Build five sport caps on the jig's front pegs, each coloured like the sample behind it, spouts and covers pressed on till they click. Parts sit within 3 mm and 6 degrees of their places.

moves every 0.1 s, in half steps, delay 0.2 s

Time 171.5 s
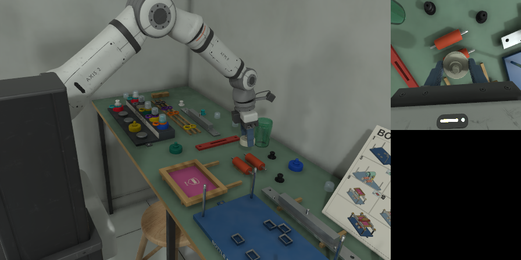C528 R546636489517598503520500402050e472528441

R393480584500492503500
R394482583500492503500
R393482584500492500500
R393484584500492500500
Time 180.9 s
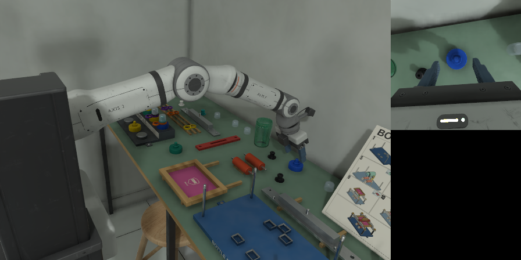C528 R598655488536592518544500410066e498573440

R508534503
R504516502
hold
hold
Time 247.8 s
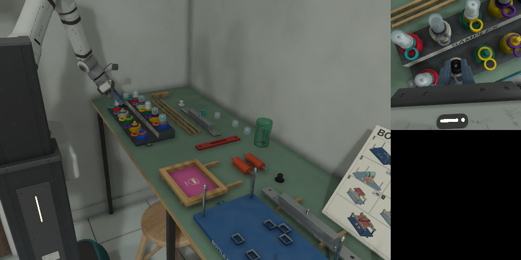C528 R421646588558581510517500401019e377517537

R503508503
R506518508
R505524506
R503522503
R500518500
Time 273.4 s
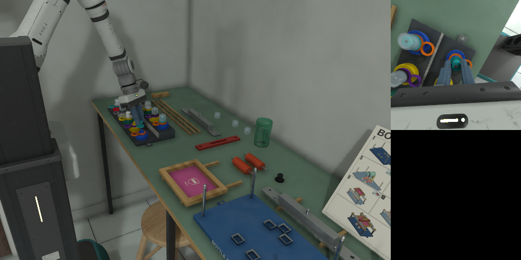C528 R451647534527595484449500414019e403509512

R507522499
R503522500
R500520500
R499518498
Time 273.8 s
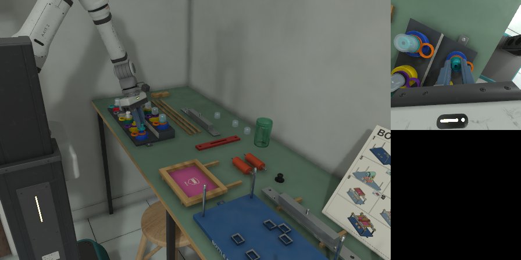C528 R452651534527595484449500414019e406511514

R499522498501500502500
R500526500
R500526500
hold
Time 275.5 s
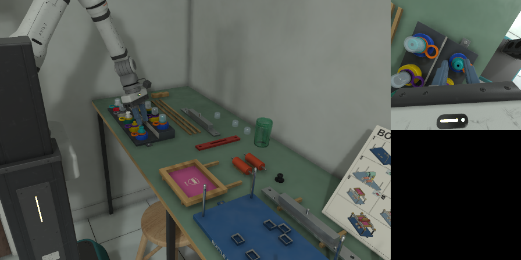C528 R457641535530595486457501410039e403507507

R632464522497460490500
R637476525498458489500
R637486525500456487500
R637490525500454487500
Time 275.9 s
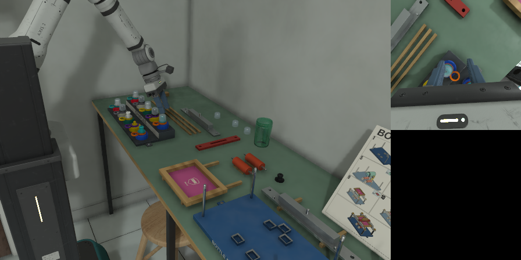C528 R482632539537593493482500402044e411510505

R638498526501452486500
R637504528501454486500
R630510526502456487500
R623516524502458487500
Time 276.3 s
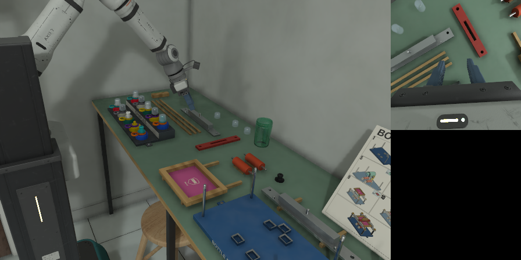C528 R510630543545589507514500401044e424519504

R620524524504460489500
R619532525504462489500
R618542528503464492500
R614554529503464492500
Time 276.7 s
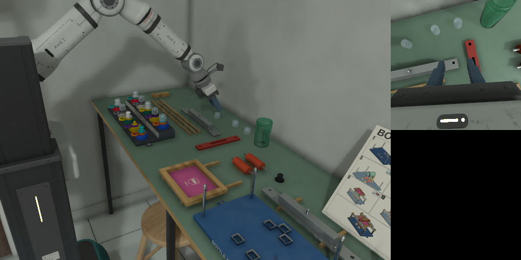C528 R535634548547586522542500409044e439533504

R600568531505468493500
R583574529505474493500
R556570526505480496500
R533560520503486497500
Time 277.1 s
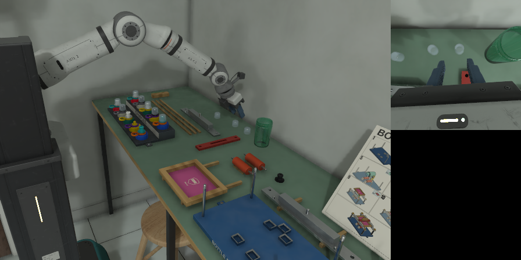C528 R557645553544583535562500422044e453559504

R515536511503492497500
R504514505
hold
hold
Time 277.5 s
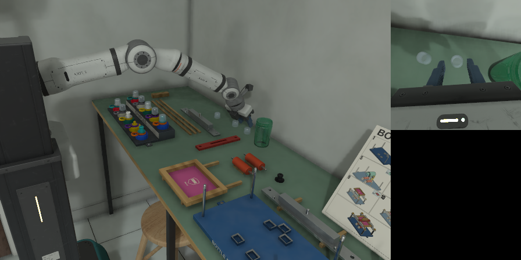C528 R563654556542581541569500428044e457572504

R505514506
R511528509
R512540511
R511536509500500500476
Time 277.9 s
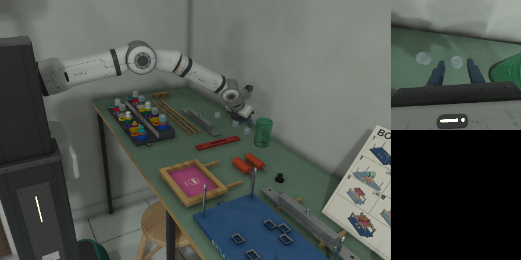C528 R564656557542581541569500427044e457575505

R505524506
R503512503
hold
hold
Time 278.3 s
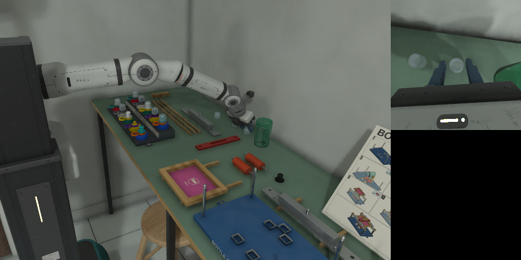C528 R565662558542581541569501427030e458583505

hold
hold
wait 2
R493476495500504500500
R485450489500508500500
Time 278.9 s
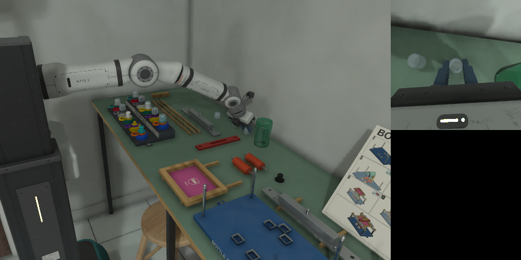C528 R565662558542581541569501427026e458583505

R470422481500516500500
R455418475500526500500
R438416474500532500500
R424424476500536500500
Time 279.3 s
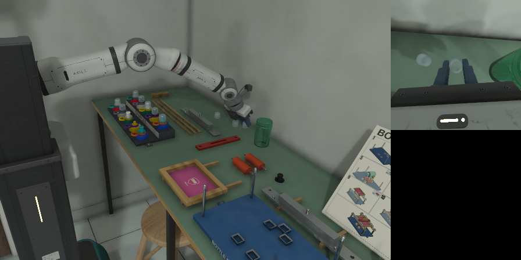C528 R561650555547581536560501420026e454562505

R421438478498536501500
R425452480498534501500
R430466483501530502500
R433474486501528502500
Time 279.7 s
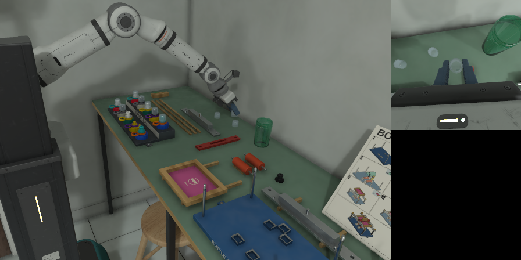C528 R545636550554581523539500408026e442538506

R431480488500528503500
R427482486498530501500
R416484482500534500500
R401484477501538502500
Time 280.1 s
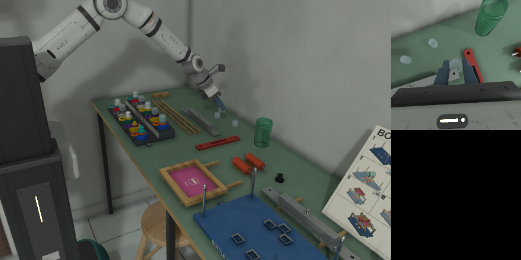C528 R532632547558581511519500402026e432527507

R385486477500542503500
R374492476498540501500
R369498476498532501500
R367504474500522503500
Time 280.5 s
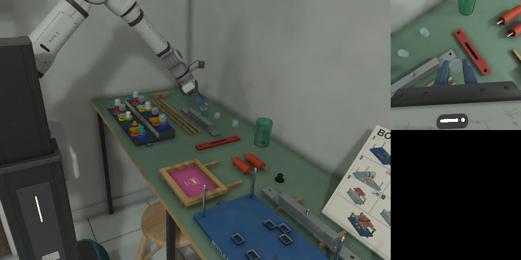C528 R510629543559581495492500400026e419517508

R367510474
R367516477
R368524478
R371530479
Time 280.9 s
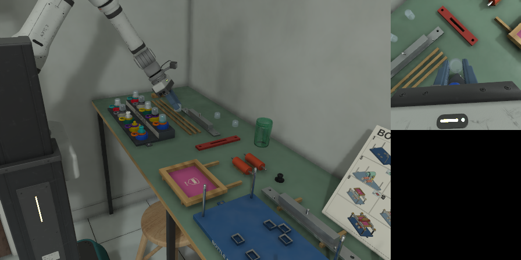C528 R483630539558581490483500401026e406508507

R377538479498502501500
R387546481
R417548486
R448544492
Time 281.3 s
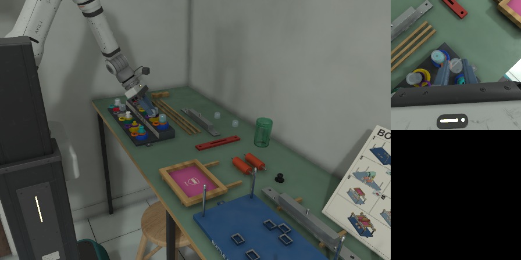C528 R458637535558580490483500402026e397506510

R478528495
R492512499
hold
hold
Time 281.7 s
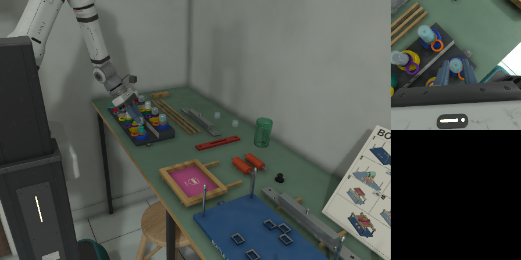C528 R451643534558581490482500402026e397508515

R507512502
R510524502
R510530502
R504528502
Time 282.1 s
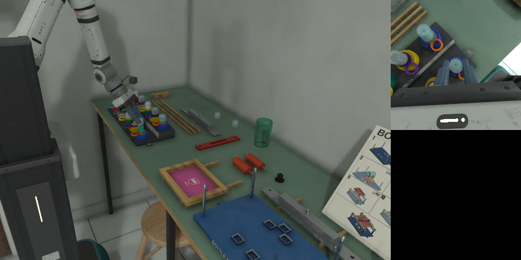C528 R452646535558581490482500402026e399510517

R500526500
R499524498
R500522500
R500520500
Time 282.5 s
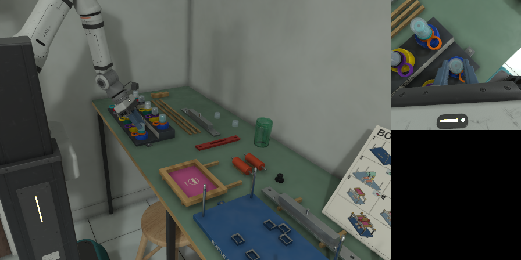C528 R453651535558581490482500402027e403514521

hold
R500520500500500506500
hold
hold
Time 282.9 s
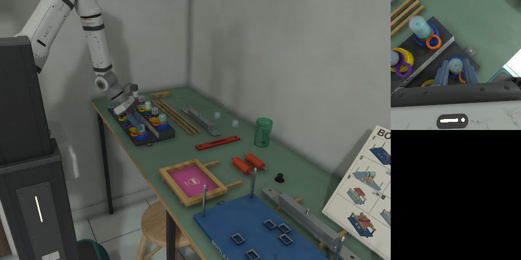C528 R453652535560580490482501402028e403515522

R500510500
R500502500500500506510
R500502500501500504509
hold
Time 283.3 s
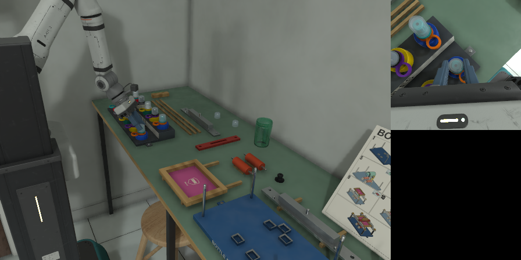C528 R453651535559580490482500402028e403514521

hold
R502494499
R503472497
R513450494
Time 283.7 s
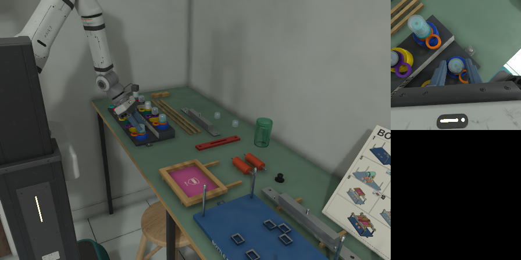C528 R453652535558581490482501402037e403514521

R547446478
R584456460
R608472447500500503500
R615482444
